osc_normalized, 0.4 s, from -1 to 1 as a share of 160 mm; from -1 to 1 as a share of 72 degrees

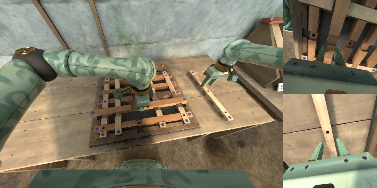R 554 -388 35, 0 1 -100, -23 97 0, 43. L 399 0 60, 0 -1 -100, 99 16 0, 28. Base. Head 0 54. Camera 182 -1 453, 59 0 -81, 0 -100 0

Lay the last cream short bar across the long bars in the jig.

[0.000, 0.000, 0.000, 0.000, 0.000, 0.000, 0.23, -0.010, -0.066, -0.027, 0.000, 0.000, 0.000, 0.99, 0.000, 0.000, 0.000, 0.000, 0.000]
